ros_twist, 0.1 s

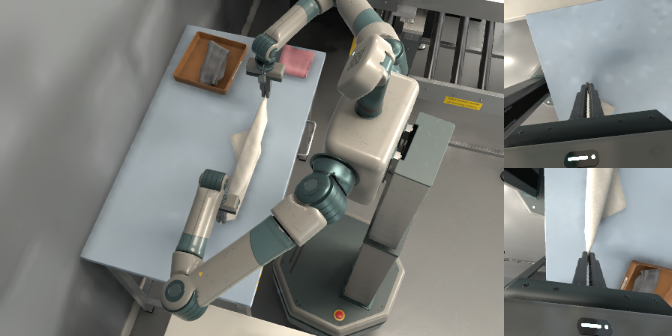R 475 -251 976, 0 0 -100, 99 17 0, 6. L 386 264 975, 0 0 -100, 99 17 0, 6. Base. Camera -71 810 2609, 24 -41 -88, -89 -45 -4

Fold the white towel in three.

right_twist: {linear: {x: -0.079, y: -0.010, z: -0.146}, angular: {x: 0.00, y: 0.00, z: 0.00}}
right_gripper: {position: 0.007}
left_twist: {linear: {x: -0.081, y: -0.011, z: -0.155}, angular: {x: 0.00, y: 0.00, z: 0.00}}
left_gripper: {position: 0.007}
cmd_vel: {linear: {x: 0.000, y: 0.000}, angular: {z: 0.00}}
